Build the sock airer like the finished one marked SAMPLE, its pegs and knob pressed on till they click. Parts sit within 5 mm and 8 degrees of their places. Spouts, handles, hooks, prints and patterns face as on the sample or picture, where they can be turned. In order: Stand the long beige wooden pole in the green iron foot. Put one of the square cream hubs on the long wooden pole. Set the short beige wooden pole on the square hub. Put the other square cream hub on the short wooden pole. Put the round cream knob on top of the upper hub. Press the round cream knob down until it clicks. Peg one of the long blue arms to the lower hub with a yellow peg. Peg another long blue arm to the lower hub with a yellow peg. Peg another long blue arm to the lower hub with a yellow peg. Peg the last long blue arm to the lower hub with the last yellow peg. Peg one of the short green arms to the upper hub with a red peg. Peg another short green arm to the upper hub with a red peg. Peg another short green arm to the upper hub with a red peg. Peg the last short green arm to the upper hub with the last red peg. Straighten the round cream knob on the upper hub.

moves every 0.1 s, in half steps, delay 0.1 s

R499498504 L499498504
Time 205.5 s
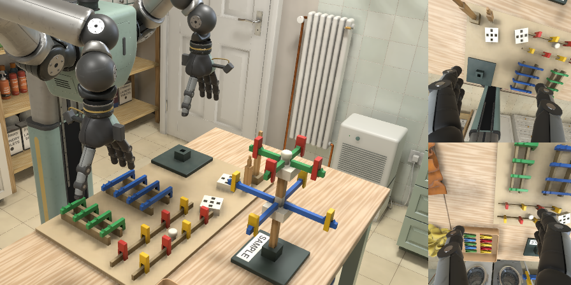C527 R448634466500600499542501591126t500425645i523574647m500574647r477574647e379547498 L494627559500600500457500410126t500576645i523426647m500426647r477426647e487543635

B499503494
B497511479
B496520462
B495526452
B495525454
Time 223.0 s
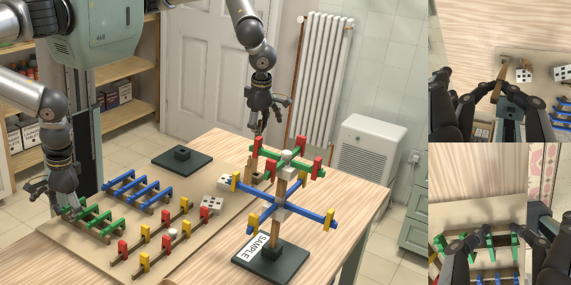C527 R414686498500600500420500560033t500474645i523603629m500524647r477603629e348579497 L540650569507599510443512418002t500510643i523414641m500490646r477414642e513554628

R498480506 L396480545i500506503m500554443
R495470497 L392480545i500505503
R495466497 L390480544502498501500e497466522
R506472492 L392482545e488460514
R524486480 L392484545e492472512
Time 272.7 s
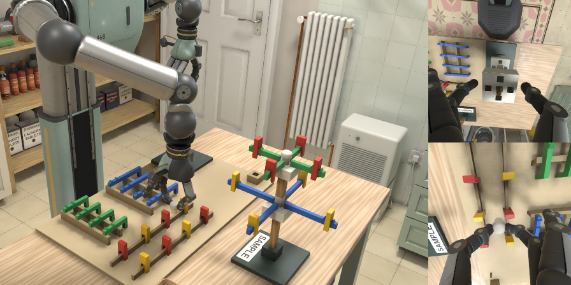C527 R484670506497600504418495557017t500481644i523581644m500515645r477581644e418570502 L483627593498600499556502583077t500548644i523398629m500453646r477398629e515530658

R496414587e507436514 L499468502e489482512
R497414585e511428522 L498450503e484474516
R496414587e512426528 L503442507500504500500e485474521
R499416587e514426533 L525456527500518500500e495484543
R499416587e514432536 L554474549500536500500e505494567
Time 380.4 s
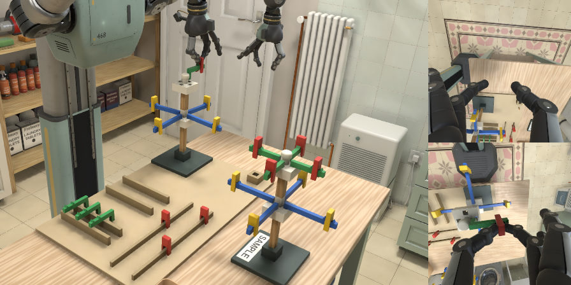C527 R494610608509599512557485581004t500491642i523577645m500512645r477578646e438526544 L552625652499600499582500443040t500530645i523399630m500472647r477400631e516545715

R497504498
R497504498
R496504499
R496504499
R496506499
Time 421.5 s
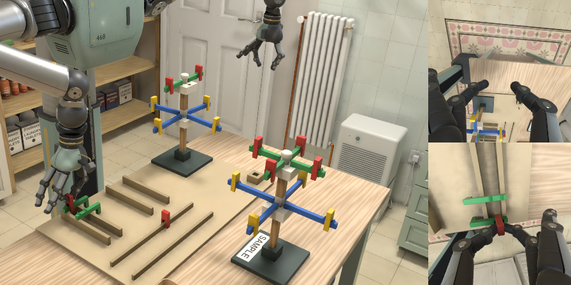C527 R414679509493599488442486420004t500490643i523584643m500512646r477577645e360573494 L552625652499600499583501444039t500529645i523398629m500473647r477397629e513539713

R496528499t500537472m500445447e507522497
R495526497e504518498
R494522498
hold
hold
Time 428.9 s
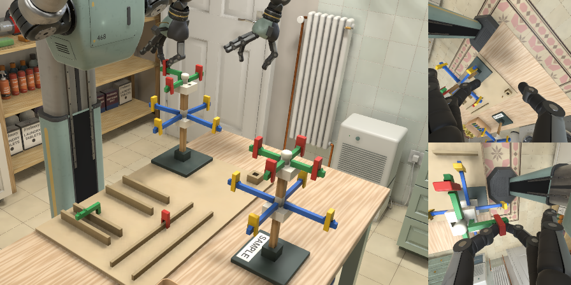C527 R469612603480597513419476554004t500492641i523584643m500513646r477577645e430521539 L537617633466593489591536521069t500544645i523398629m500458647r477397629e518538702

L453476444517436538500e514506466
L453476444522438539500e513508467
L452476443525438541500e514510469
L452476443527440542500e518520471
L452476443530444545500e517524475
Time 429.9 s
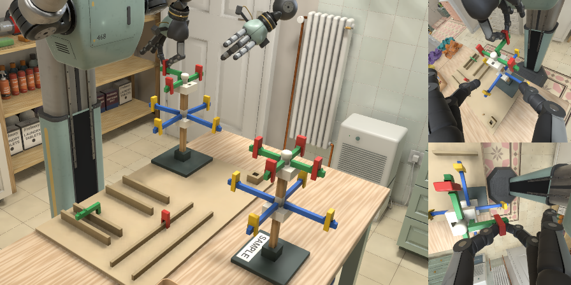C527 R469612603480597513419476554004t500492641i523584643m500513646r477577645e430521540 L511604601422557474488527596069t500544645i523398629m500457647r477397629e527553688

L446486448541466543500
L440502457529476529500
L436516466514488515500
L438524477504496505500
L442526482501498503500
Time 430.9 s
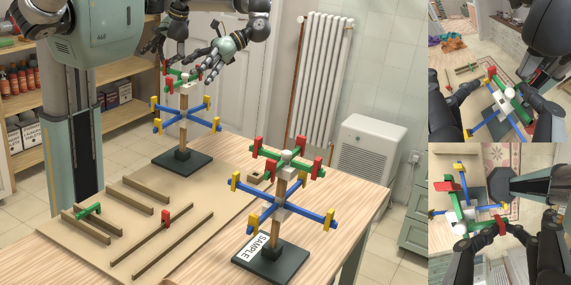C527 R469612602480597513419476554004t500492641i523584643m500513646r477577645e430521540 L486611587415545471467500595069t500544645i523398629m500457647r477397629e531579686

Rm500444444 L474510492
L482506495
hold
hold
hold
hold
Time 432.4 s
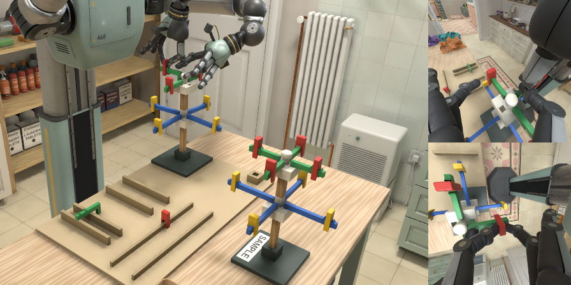C527 R469612603480597513419476554004t500492641i523584643m500513646r477577645e430521540 L483613586415545471467500594069t500544645i523398629m500457647r477397629e531580686

R494502501 L496514502
R494504501 L497516501
R496506499 L496512499
R498506499 L497510498
R498502499
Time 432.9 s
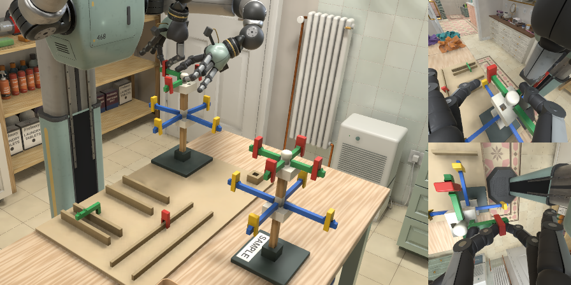C527 R469613603480597513419476554004t500492641i523584643m500513646r477577645e431522539 L483615586415544471467500594070t500545645i523398629m500457647r477397629e531582686

hold
Rt500534475m500444443
hold
hold
R497502498 L494506501t500499501
R497506498 L494510501
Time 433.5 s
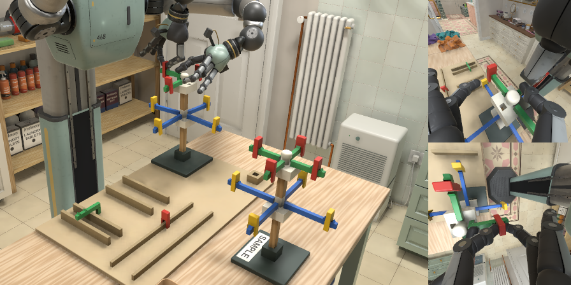C527 R469614603480597513419476554004t500492641i523584643m500513646r477577645e431522539 L483616586415544471467499594070t500545645i523398629m500457647r477397629e531582686

R498506499 L494512501
R498506499 L496514499
R498508499 L496514499
R498508499 L496514499
R498506499 L496514499t500501500
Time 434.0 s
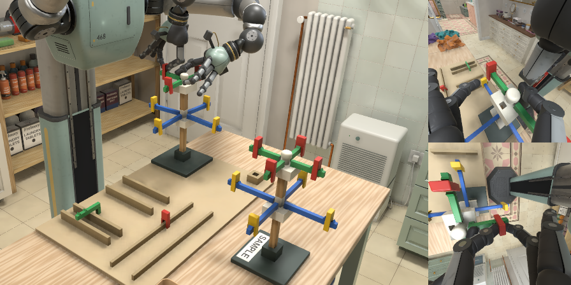C527 R469616603480597513419476554004t500492641i523584643m500513646r477577645e432523539 L483618586415544471467499595069t500544645i523398629m500457647r477397629e531583686

L494514498
R497500501
L494508501
Lt500501500
hold
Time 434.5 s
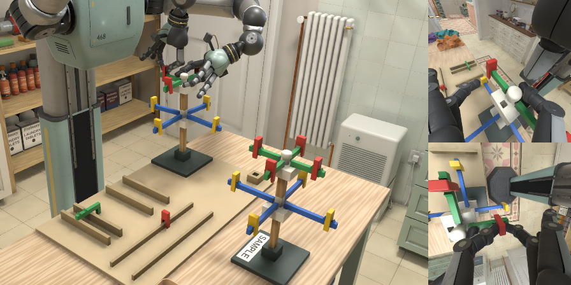C527 R469617603480597513419476554004t500492641i523584643m500513646r477577645e433524539 L483619586415544471467499595069t500544645i523398629m500457647r477397629e531583685

L496504499
L494490501
L494474501
L507458500
L521452502
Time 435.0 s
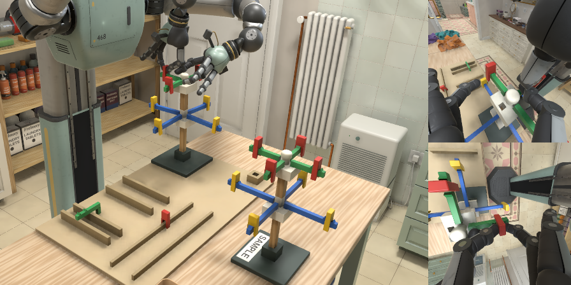C527 R469617603480597513419476554004t500492641i523584643m500513646r477577645e433524539 L483616587415545471467500594069t500544645i523398629m500457647r477397629e531583686

L523460506
L522468507
L525474510
L531478511
R497500498501500503500 L539476514
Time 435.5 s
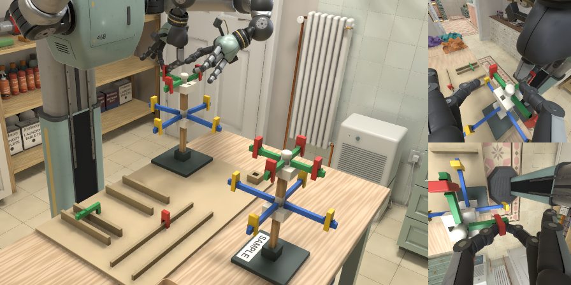C527 R469617603481597513419477554004t500492641i523584643m500513646r477577645e433524539 L492608589416545470467501594070t500545645i523398629m500457647r477397629e531576687

L546472517e498456496
L551472521498502496500
L554474527492506490500e492430494
L552490538478518475500e486414500
L548506550465528462500
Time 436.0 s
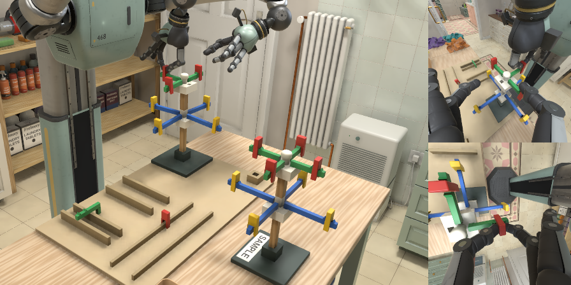C527 R469617603480597513419476554004t500492641i523584643m500513646r477577645e433524539 L507602596418549471473511596070t500545645i523398629m500457647r477397629e529560688

L545514555458538455500
L543518558458544452500
L541520557458546452500
L539522556462550452500
L539522556466552455500
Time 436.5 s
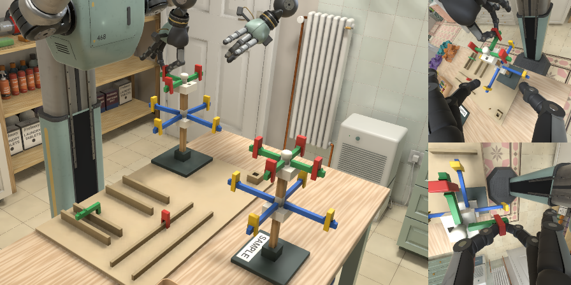C527 R469617603480597513419476554004t500492641i523584643m500513646r477577645e433524539 L520608612434571477523549584070t500545645i523398629m500457647r477397629e523543693

L540520554468556454500
L540522554472558456500
L538522555475560459500
L539522556478562458500
L540520554481562460500e486486520
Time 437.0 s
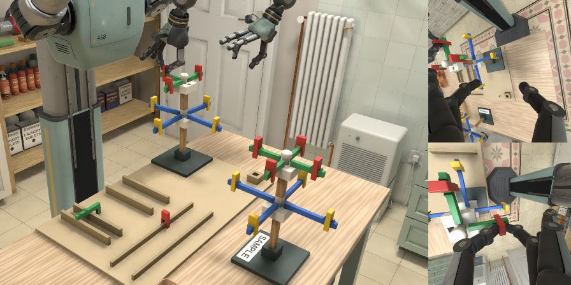C527 R469617602480597513419476554004t500492641i523584643m500513646r477577645e433524539 L531614626454587484574548547070t500545645i523398629m500457647r477397629e517535697

L541520557483566462500e493500524
L538522555489566463500e491500523
L540522554492568463500e493506524
L539520553495570465500e495510528
L537520552500568468500
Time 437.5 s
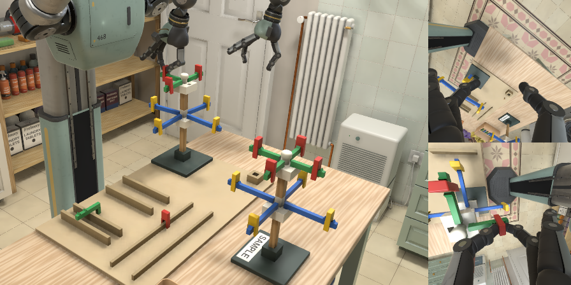C527 R469617603480597513419476554004t500492641i523584643m500513646r477577645e433524539 L544621641480598493597519485070t500545645i523398629m500457647r477397629e514534705

L534518550503562471500
R496500499 L525514539503548478500
L516508526503534485500
L507504512503516492500
L501500503502504497500
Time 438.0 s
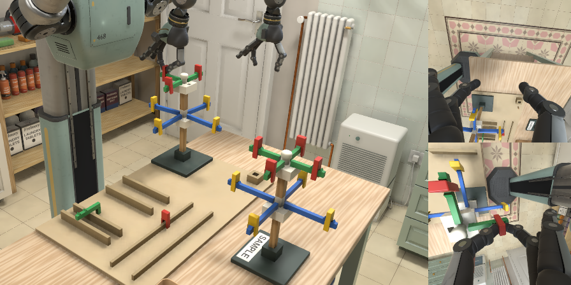C527 R469617603480597513419476554004t500492641i523584643m500513646r477577645e433524539 L552626652499600499582500443070t500545645i523398629m500457647r477397629e512536712

hold
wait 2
Rt500534476m500444442
hold
L496496499
hold
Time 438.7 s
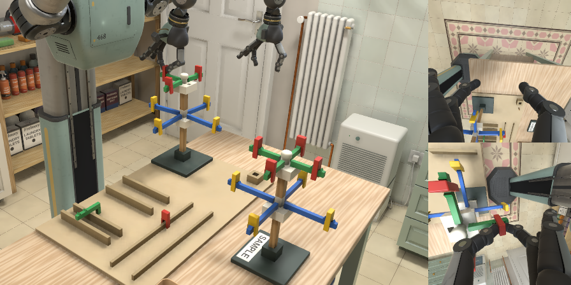C527 R469617603480597513419476554004t500492642i523584643m500513646r477577645e433524539 L552626652499600499582500443070t500545645i523398629m500457647r477397629e512536712

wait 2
Rt500519490i500502499m500463477 Lt500497500m500503500
Rt500501500i500501500m500499500 Lt500493500m500507500
Rt500499500m500500501 Lt500490500m500510500
Rm500500499 Lt500488500m500512500
Rt500499499i500499500m500499499 Lt500496499m500507499
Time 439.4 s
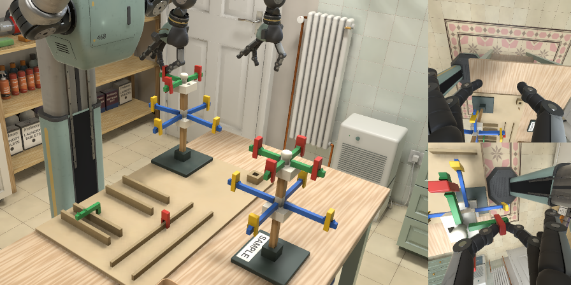C527 R469617603480597513419476554009t500490642i523584643m500516648r477577645e433524539 L552625652499600499582500443056t500538645i523398629m500464647r477397629e512536712

Rt500499500i500501500m500499499r500502499 Lt500480495i500504503m500529491r500503503
Rt500494500i500503498m500503499r500506497 Lt500498500i500499500m500501500r500500499
Rt500486502i500511493m500508499r500515492 Lt500498501m500498502
Rt500483502i500511492m500510499r500517490 Lr500499499
Rt500489502i500510493m500507500 Lm500496501r500496496
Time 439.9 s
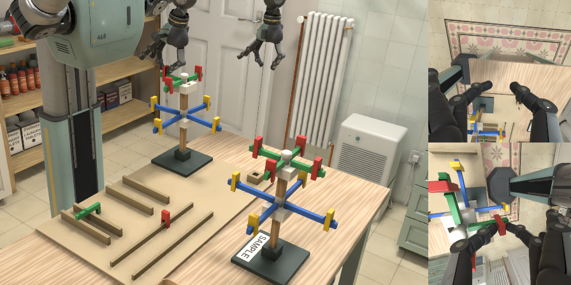C527 R469617603480597513419476554021t500482643i523590639m500521646r477587640e433524539 L552625652499600499582500443037t500529645i523397629m500475646r477400632e512536712

Ri500505496m500503500r500510493 Lr500496496
Ri500505496r500508494
Rt500497501i500504497r500506495 Lr500498498
Ri500504497r500504497
Ri500504497
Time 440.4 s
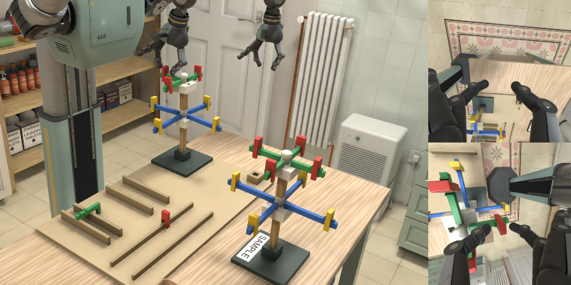C527 R469617603480597513419476554033t500475644i523597634m500525646r477600631e433524539 L552625652499600499582500443040t500530645i523397629m500472647r477400632e512536712

Rt500497501i500504496
R497492501t500496502
R497482501
R496472499t500499501e486482507
R496460499t500501499i500501499
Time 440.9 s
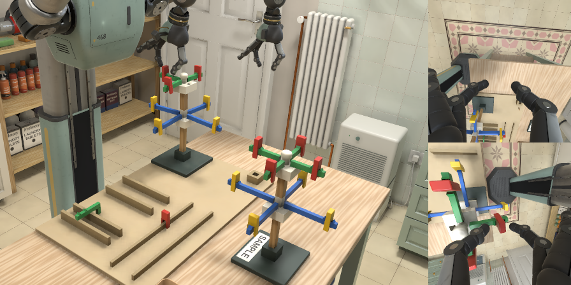C527 R469615603480597513419476554036t500472646i523601630m500525646r477603629e432523539 L552625652499600499582500443040t500530645i523397629m500472647r477401632e512536712

R499456480501494498500
R500458447501482496500
R503466415502470494500
R506476395503460492500
R509496387501456491500
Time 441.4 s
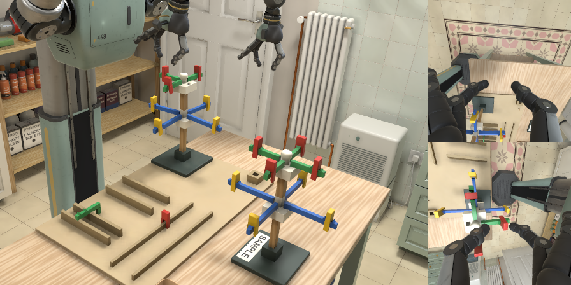C527 R470605589481598511411479539035t500473645i523602629m500525646r477603629e419515537 L552625652499600499582500443040t500530645i523397629m500472647r477401632e512536712

R507522391500454493500
R505548397500454493500e486502485
R505568407500456493500
R505580414500458493500
R504582420499460494500
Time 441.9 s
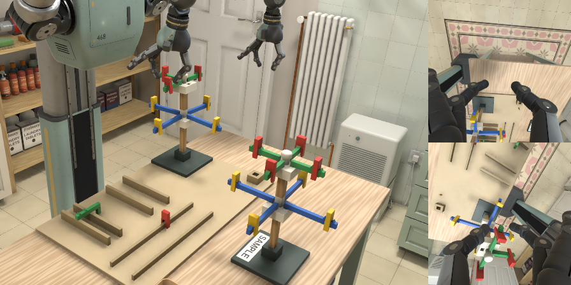C527 R473616561485599505401485499035t500473645i523602629m500525646r477603629e415517531 L552625652499600499582500443040t500530645i523397629m500472647r477401632e512536712

R503586417499460494500e522552457
R504586420499460494500e522572440
R504586420498460496500e520586436
R504584420498460496500e514586444
R504586420498460496500e509582451
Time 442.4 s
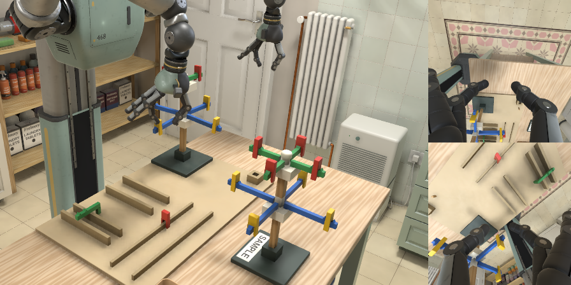C527 R475637541488599500407488466035t500473645i523602629m500525646r477603629e419531519 L552625652499600499582500443040t500530645i523397629m500472647r477401632e512536712

R505586419498460496500e508576460
R506584420498460496500e505576465
R505584421498460496500e502586465
R504582423497462498500e502578472
R504578427497464498500e504570481
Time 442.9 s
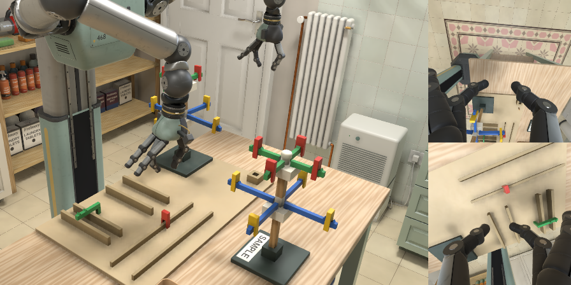C527 R477661519491599495425490434035t500473645i523602629m500525646r477603629e420552508 L552625652499600499582500443040t500530645i523397629m500472647r477401632e512536712

R503562442497470498500e505554489
R503542461497480498500e502536494
R501522477498488499500e502526497
R500508493
hold
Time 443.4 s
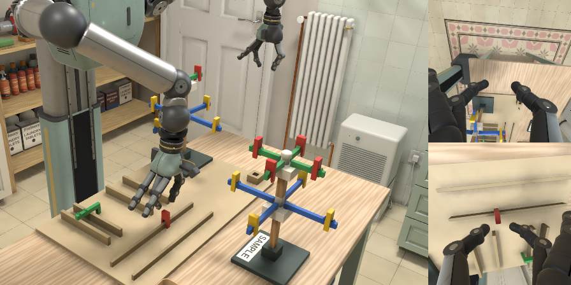C527 R478676504493599491443489418035t500473645i523602629m500525646r477603629e420565504 L552625652499600499582500443040t500530645i523397629m500472647r477401632e512537712

hold
hold
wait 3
R499498502
hold
hold
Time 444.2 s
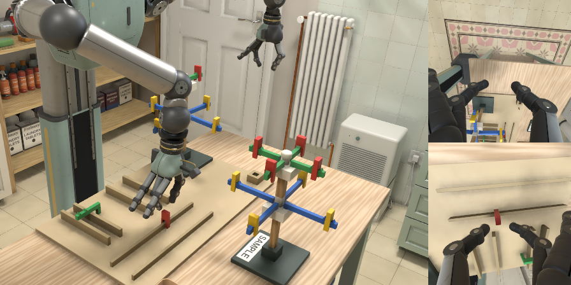C527 R478676504493599491443489419035t500473645i523602629m500525646r477603629e420565504 L552625652499600499582500443040t500530645i523397629m500472647r477401632e512537712

hold
R496510499t500503500m500497500
R496522499499502497500t500504500m500496500
R498526499t500504500
R498524499t500502500m500499500
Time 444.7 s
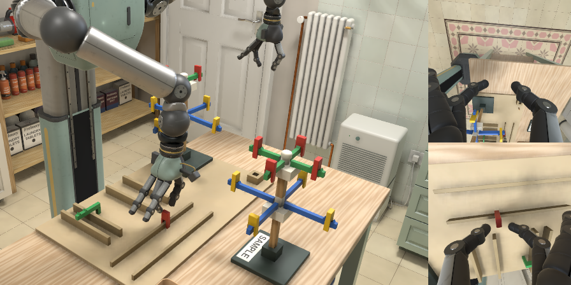C527 R478680504494599490442489419029t500476645i523602629m500522646r477603629e420568504 L552625652499600499582500443040t500530645i523397629m500472647r477401632e512537712

R497522501t500511497i500498502m500484495r500499501
R497518501t500501500i500501500m500500501r500500499
R497510501t500506499i500500501m500493498r500499500
R497502501t500498501i500501499m500505502r500501499
Rr500504496
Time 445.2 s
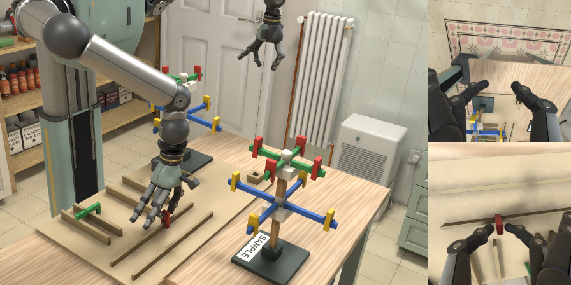C527 R478684504494599490442489419017t500481644i523602629m500515645r477599632e421570504 L552625652499600499582500443040t500530645i523397629m500472647r477401632e512537712

Rr500504496
Rt500500501i500502498m500500501r500503497
Rt500503501m500496501
Rt500504500r500503497
Rt500505500m500495500
Rt500505500m500494500
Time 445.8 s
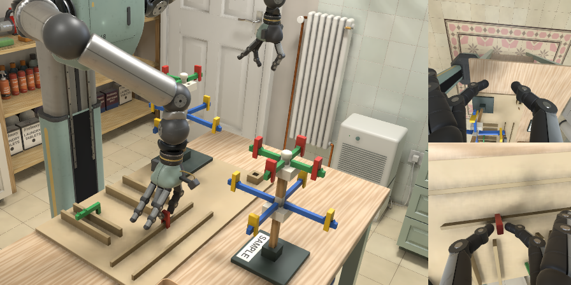C527 R478684504494599490442489419016t500482645i523600632m500515647r477599632e421570504 L552625652499600499582500443040t500530645i523397629m500472647r477401632e512537712

Rt500505500m500494500
Rt500505500m500494500
Rt500508497i500502498m500486494r500503497
Rt500524486i500499500m500463475r500501499
Rt500537473i500497503m500449451r500498502
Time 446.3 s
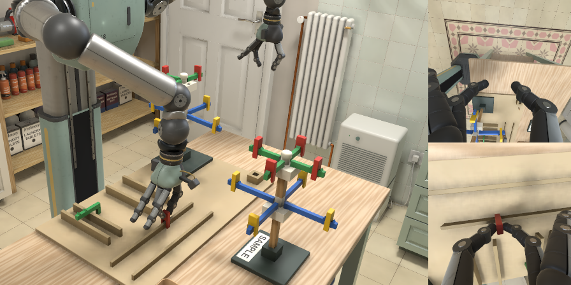C527 R478684504494599490442489419008t500486645i523600632m500512648r477599632e421570504 L552625652499600499582500443040t500530645i523397629m500472647r477401632e512537712

R497496501t500540469i500495504m500447445r500495504
R497480501i500495504m500446444r500494504
R490464500i500495504r500494504
R453458497t500538471i500496503r500495504
R411460495i500497502r500493504
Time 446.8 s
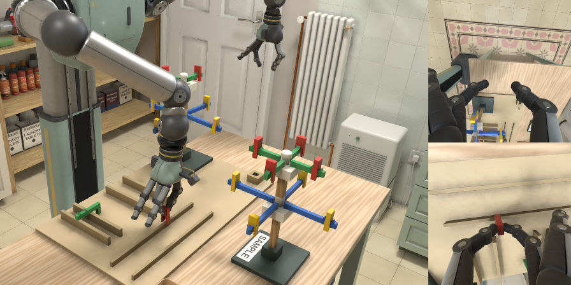C527 R477679504495599490442489419004t500489643i523592638m500511646r477591638e416566502 L552625652499600499582500443040t500530645i523397629m500472647r477401632e512537712

R385458492
R375458492
R374460494502498501500i500498501r500496502e385480477
R377468496t500538472r500495502e382488485
R378488494i500497502r500495502
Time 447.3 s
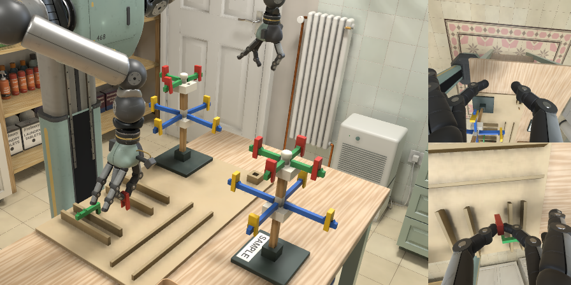C527 R445668502495599490443489419004t500489643i523588640m500511646r477583643e384560494 L552625652499600499582500443040t500530645i523397629m500472647r477401632e512536712

R384508496i500497502r500496502e378538494
R417522497502500501500e418544500
R451528498i500499500r500498501
R481520499
hold
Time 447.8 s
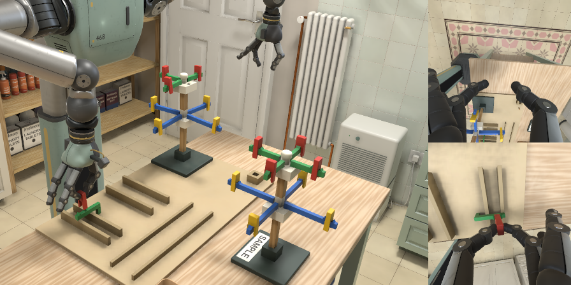C527 R423672501495599491443490418004t500489643i523585642m500511646r477578645e363568494 L552625652499600500583500443040t500530645i523397629m500472647r477401632e512537712

R501498503i500497501
Ri500495502
hold
Ri500495502m500445443
R499502502496500502500
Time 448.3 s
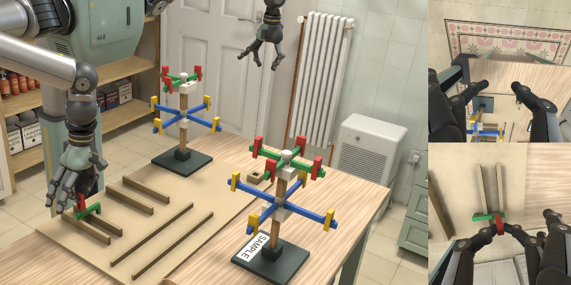C527 R423672501495599491443489418004t500489643i523581644m500511646r477578645e364568494 L552625652499600499582500443040t500530645i523397629m500472647r477401632e512537712

R502506504492498504500
R503510507494498505500
R501512506
R499514502
R496518499
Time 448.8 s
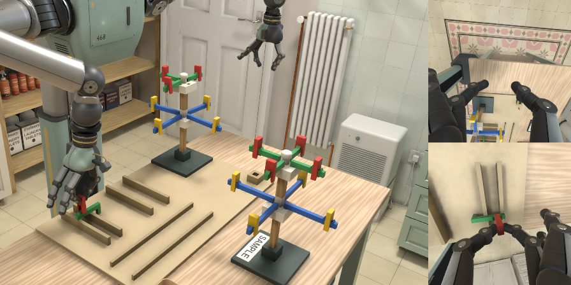C527 R424675502491599487444485418004t500489643i523578645m500511646r477578645e369568493 L552625652499600499582500443040t500530645i523397629m500472647r477401632e512537712

R497522501e507518497
R499524502e507524497
R497524501
R497522501
R496526499
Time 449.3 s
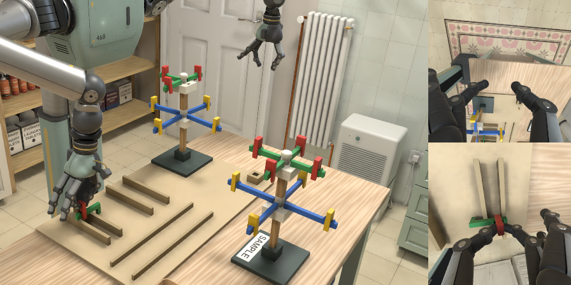C527 R424680502492599487444484419004t500490643i523578645m500511646r477578645e370572493 L552625652499600499582500443040t500530645i523397629m500472647r477401632e512537712

R497524498
R496522499t500537472m500445445
R495522497
hold
hold
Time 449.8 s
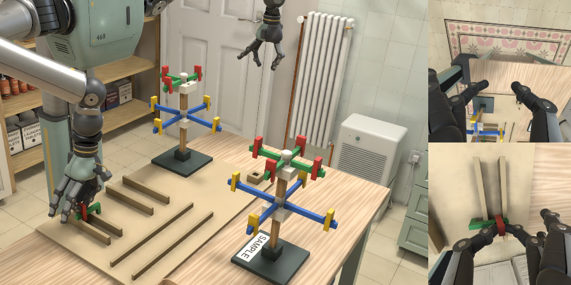C527 R424681502492599486444484419004t500491642i523578645m500512645r477578645e371572492 L552626653499600499582500443040t500530645i523397629m500472647r477401632e512537712

hold
R495504497
R495488497
R495466497
R499442504
R522432525501486498500
